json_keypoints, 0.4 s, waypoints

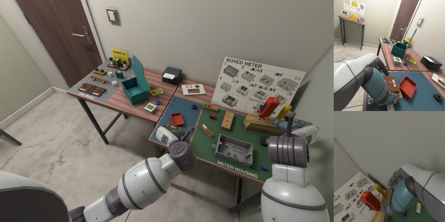R 578 -375 230, 85 6 -53, 6 -100 -1, 62, tips 21 16 153, 30 99 155, 6 99 154. L 549 96 63, 74 -13 -66, -15 -99 2, 43, tips 22 -14 153, 22 -101 154, 9 -55 91. Camera 103 18 726, 64 15 -75, 22 -97 0
{"right": {"points": [476.6, -381.7, 293.5, 575.7, -333.7, 230.4, 580.7, -416.0, 229.5], "thumb": [21.3, 16.2, 153.3], "index": [30.0, 98.9, 154.6], "middle": [6.0, 99.2, 154.3]}, "left": {"points": [460.6, 111.6, 142.0, 544.4, 64.9, 63.3, 554.2, 127.2, 62.0], "thumb": [21.8, -14.1, 153.4], "index": [21.6, -100.6, 154.4], "middle": [8.9, -54.5, 91.4]}}

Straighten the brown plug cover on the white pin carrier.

{"right": {"points": [477.6, -381.4, 293.6, 576.7, -333.0, 230.6, 581.7, -416.1, 229.7], "thumb": [21.4, 15.8, 153.3], "middle": [6.0, 99.6, 154.2]}, "left": {"points": [460.4, 112.2, 137.6, 544.4, 66.2, 59.3, 554.1, 126.0, 58.0], "thumb": [21.9, -15.7, 153.4], "index": [21.6, -98.7, 154.4], "middle": [7.9, -54.5, 92.8]}}
